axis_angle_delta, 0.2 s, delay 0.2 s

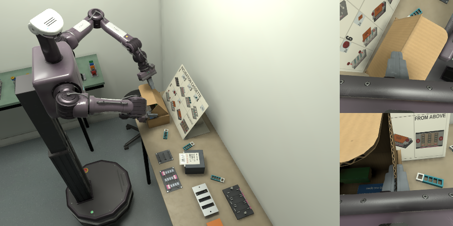R 509 -19 972, 91 -2 -41, -2 -100 0, 2. L 533 96 1103, 21 -42 -88, -92 -39 -3, 0. Base. Camera 227 -1103 2236, 22 63 -75, 94 -33 0

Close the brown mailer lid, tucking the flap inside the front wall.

right position: 0.0 0.0 0.0; rotation: 0.42 -0.90 0.15 0.4; gripper: 0.1
left position: 3.6 0.4 -4.0; rotation: 0.46 0.36 -0.81 9.6
base: 0.0 0.0 0.0
